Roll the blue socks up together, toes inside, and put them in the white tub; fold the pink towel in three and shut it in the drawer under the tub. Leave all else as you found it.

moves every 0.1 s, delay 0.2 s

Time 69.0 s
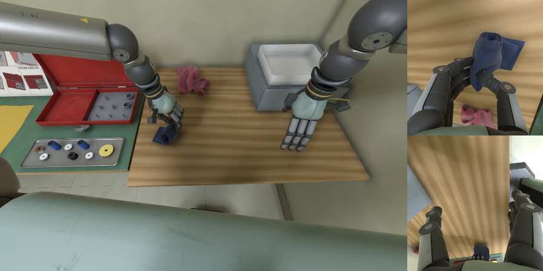C558 R571604324499600500485500401126t500424645i523574647m500573647r477574647e624513278 L472622344529596495407529520005t500510644i523489647m500487647r477489647e395521312

L475508502498488477500
L475511502499488479500
L475513502499490482500
L475515503499494490500
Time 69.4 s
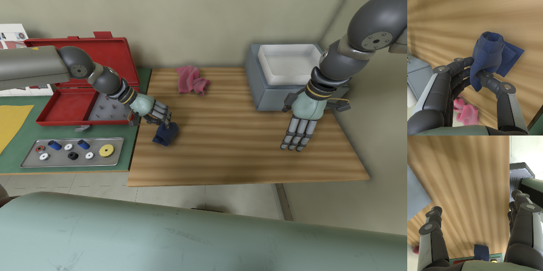C558 R571604324500600500485500401126t500424645i523574647m500573647r477574647e625513278 L462624346560580499420560503004t500509644i523489647m500487647r477489647e373537295

L477515503500498497500e493511491
L487509502e498508497
L497503500
hold
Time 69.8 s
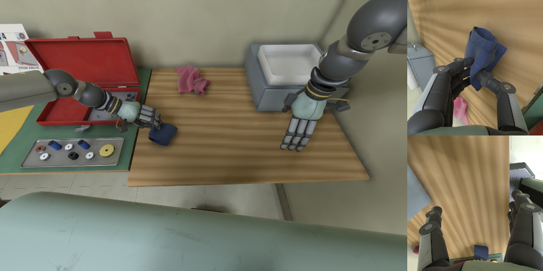C558 R571605324500600500485500401126t500424645i523574647m500573647r477574647e624513278 L452630348570572503428570497004t500509644i523489647m500487647r477489647e365546284

hold
hold
hold
L500499499
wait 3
Lt500507501i500497499m500499500r500496500
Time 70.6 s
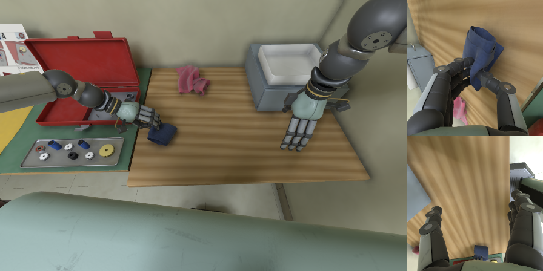C558 R571604324500600500485500401126t500424645i523574647m500573647r477574647e624513278 L451630348569572503428569497004t500509644i523489647m500487647r477489647e365546284

Lt500512501i500493499m500495500r500492499
Lt500517501i500488499m500490500r500488500
Lt500517500m500488500r500490500
Lt500508500m500493500
Lt500501500m500498500r500498500
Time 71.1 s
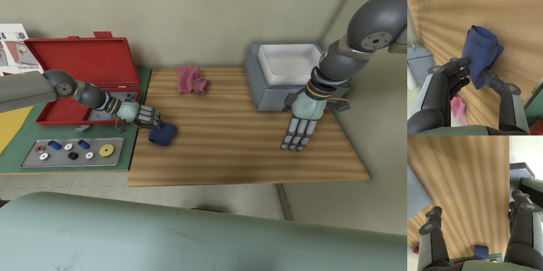C558 R571604324500600500485500401126t500424645i523574647m500573647r477574647e624513278 L451630348569572503428569497023t500521645i523481646m500481647r477481647e365546284

hold
hold
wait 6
L494492498
L488485498
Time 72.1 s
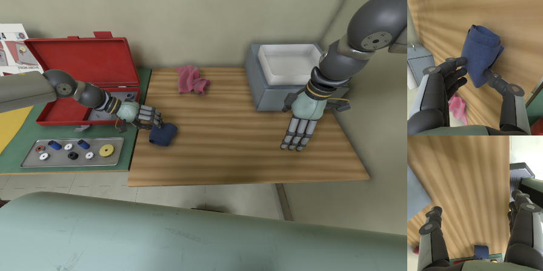C558 R571604324500600500485500401126t500424645i523574647m500573647r477574647e624513278 L451630348569572503428569497031t500525645i523477646m500477647r477477647e365546284

L485481498
L487479498
L492471499
L497464500
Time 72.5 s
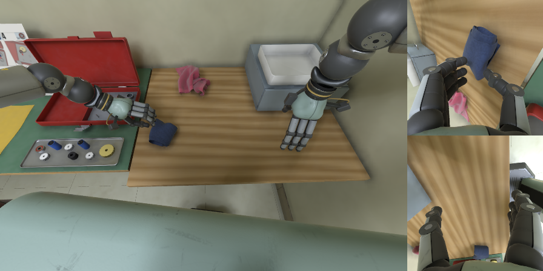C558 R571604324500600500485500401126t500424645i523574647m500573647r477574647e624513278 L446623347569572503428570497031t500525645i523477646m500477647r477477647e363546278

L499475499
hold
L501499499
hold
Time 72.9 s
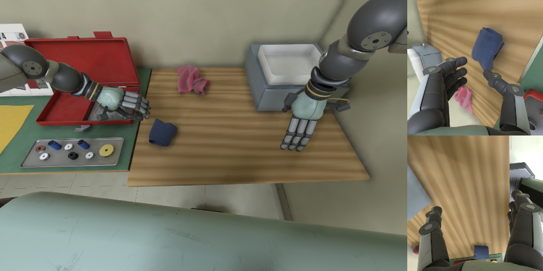C558 R571604325500600500485500401126t500424645i523574647m500573647r477574647e624513278 L444613347569572503428569497031t500525645i523477646m500477647r477477647e362544276

B501501501
B507506508
B518516521
B529526534
